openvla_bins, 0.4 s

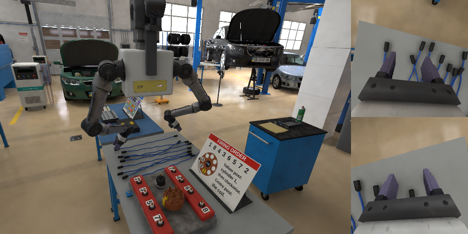R -474 230 1477, -57 82 6, -41 -35 85, 60. L 19 102 1680, 47 66 59, 53 32 -78, 60. Base. Camera 849, 4 -93 -37

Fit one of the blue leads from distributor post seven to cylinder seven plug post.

121 120 165 113 101 153 163 115 135 189 148 148 101 163 128 128 128
